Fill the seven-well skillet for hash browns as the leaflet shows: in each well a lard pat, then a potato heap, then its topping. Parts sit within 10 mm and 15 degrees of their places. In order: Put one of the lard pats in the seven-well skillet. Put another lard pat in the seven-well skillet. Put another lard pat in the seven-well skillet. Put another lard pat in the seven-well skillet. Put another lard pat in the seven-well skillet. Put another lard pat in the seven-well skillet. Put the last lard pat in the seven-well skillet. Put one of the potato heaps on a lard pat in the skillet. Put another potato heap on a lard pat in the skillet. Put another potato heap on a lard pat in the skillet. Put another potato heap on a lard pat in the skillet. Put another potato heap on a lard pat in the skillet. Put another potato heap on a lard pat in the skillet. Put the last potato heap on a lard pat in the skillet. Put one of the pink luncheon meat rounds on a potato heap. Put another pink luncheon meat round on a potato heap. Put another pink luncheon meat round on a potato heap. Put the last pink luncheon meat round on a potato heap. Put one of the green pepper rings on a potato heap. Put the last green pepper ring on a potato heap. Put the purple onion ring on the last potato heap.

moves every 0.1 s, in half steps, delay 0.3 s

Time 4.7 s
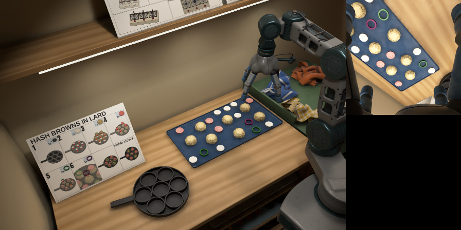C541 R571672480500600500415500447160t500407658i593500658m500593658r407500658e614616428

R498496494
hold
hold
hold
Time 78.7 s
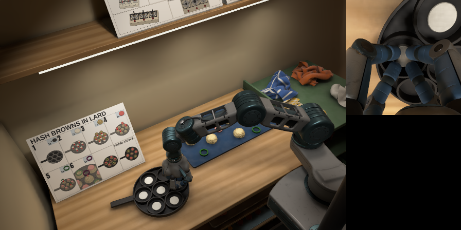C541 R479746420500600500404500529018t500481657i518500657m500518657r482500657e546654426

Rt500498501m500503500
hold
R500498500
R500488500
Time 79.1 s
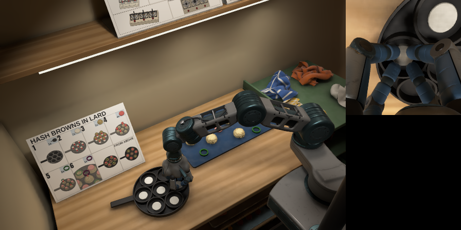C541 R479745420500600500404500529021t500480657i520500657m500520657r480500657e547654426

R501474502t500499500i502500500m500502500r498500500
R504454505
R508438514t500499500
R521432536
R536438560
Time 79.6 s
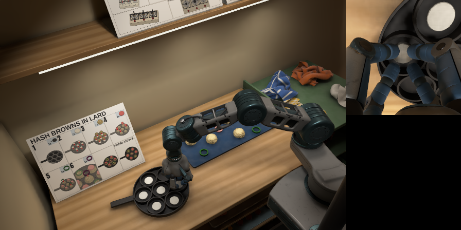C541 R479743420500600500404500529024t500479658i521500658m500521657r479500657e547653426

R548454576e551474537
R552470586
R556484591
R556494591
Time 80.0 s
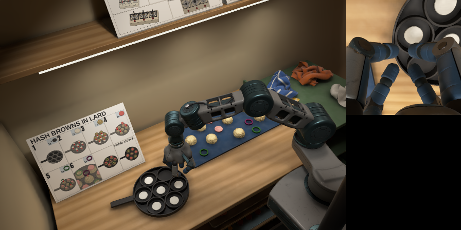C541 R484729427500600500404500529026t500478658i523500658m500523657r477500657e554645429

R556498591
R555498593
R555500593
R554500592e539504536
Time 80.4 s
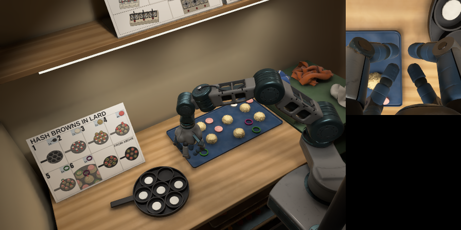C541 R495725446500600500404500529026t500478658i523500658m500523657r477500657e565641438

R554500592
R556500591
R554500592
R554500592
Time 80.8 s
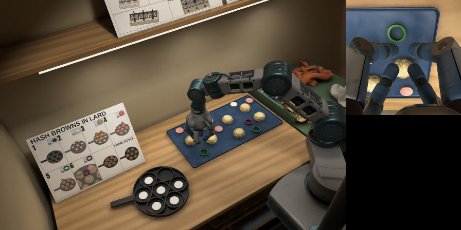C541 R507725466500600500404500529026t500478658i523500658m500523657r477500657e574640446

R555500593
R555500593
R554500592
R554500592
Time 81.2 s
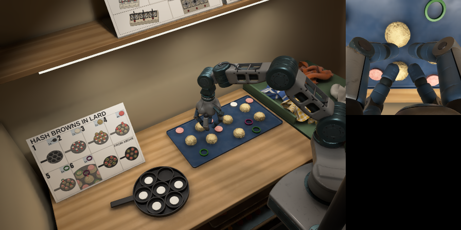C541 R519725486500600500404500529026t500478658i523500658m500523657r477500657e581640454

R552500593e520524542
R552500593
R554500592
R552500593
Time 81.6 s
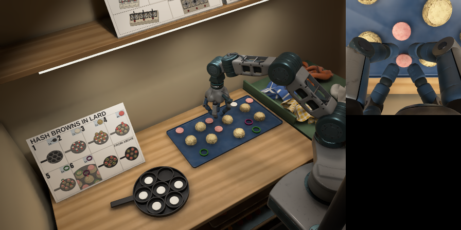C541 R531725506500600500404500529026t500478658i523500658m500523657r477500657e586642463

R552502593
R551502591
R545506579
R536512563
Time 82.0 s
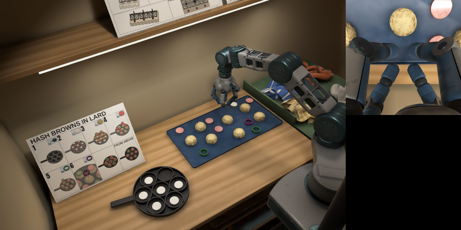C541 R542725526500600500404500529026t500478658i523500658m500523657r477500657e589647473

R524514544
R514514527
R507508513
hold
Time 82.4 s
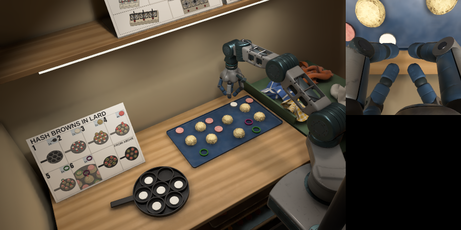C541 R552726543500600499404500529026t500478658i523500658m500523657r477500657e590654482

hold
hold
R510518503
R521538505
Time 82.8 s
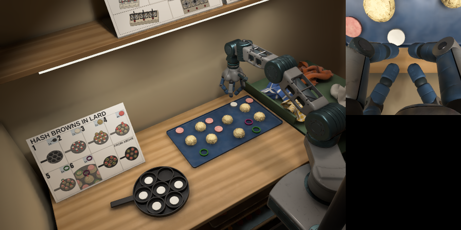C541 R555728547500600500404500529026t500478658i523500658m500523657r477500657e590656485

R521556505e515524507
R514562502
R506558501
R500546500
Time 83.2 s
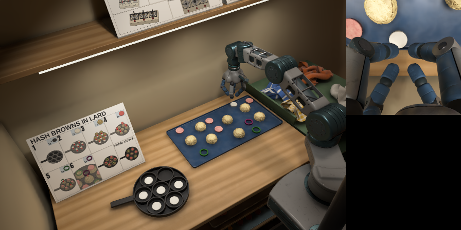C541 R556732547500600500404500529026t500478658i523500658m500523657r477500657e591657485

R500530500
R500516500
R500506500
hold
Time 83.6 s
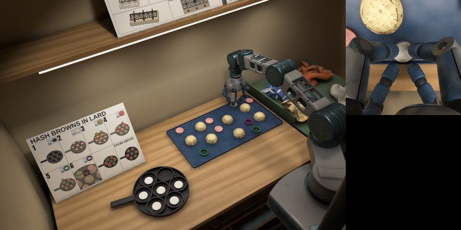C541 R558744548500600500404500529026t500478658i523500658m500523657r477500657e592663486

hold
Rt500505500i495500500m500496501r504500501
hold
Rt500505500i495500500m500496500r505500500
Rt500505500i494500500m500494500r506500500
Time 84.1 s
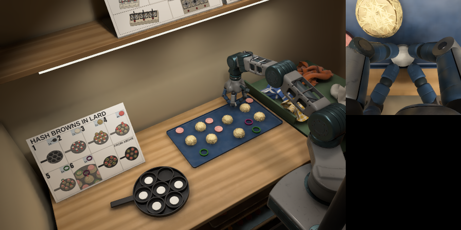C541 R558746548500600500404500529026t500478658i523500658m500522657r478500657e592663486

Rt500501500i499500500m500499500r506500500
Rt500503498i496500498m500496498r504500498
Rt500506496i491500495m500491495r509500495
hold
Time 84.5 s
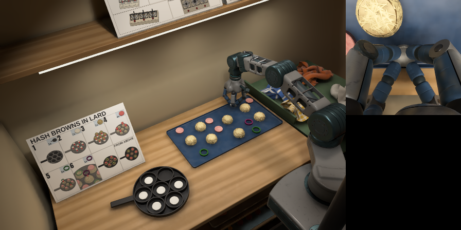C541 R558746548500600500404500529018t500482658i519500658m500519658r482500658e592663486

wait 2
R500492500
R500480500
R495462494
R487450482
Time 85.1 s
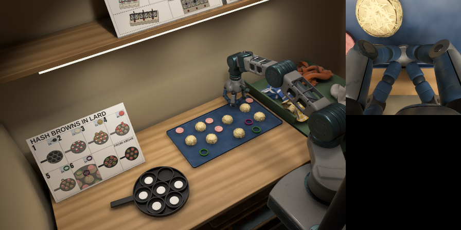C541 R558746548500600500404500529017t500482657i519500658m500519658r482500658e592663486

R468448459
R450456437e489464464
R438472424
R435484421
